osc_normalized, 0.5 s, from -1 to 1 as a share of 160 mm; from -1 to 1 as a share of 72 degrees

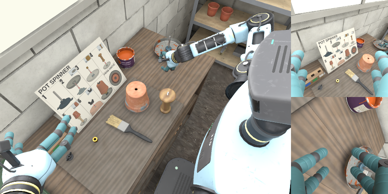R 446 -438 133, 53 -28 -80, 55 -60 58, 38, tips 19 -27 131, 19 27 131, -19 27 131, -19 -27 131. L 488 228 517, 59 -68 -43, -72 -69 9, 112, tips 19 66 131, 19 -66 131, -19 -66 131, -19 66 131. Base. Camera 198 257 935, 25 -47 -85, -89 -46 -1

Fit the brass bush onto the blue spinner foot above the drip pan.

[0.160, 0.693, 0.244, 0.131, 0.001, 0.026, 0.32, 0.000, 0.000, 0.000, 0.000, 0.000, 0.000, 0.000, 0.000, 0.000, 0.000, 0.000, 0.000, 0.000, 0.002, 0.000, 0.000, 0.000, 0.000, -1.00, 0.000, 0.000, 0.000, 0.000, 0.000, 0.000, 0.000, 0.000, 0.000, 0.000, 0.000, 0.000, 0.000, 0.000, 0.000]
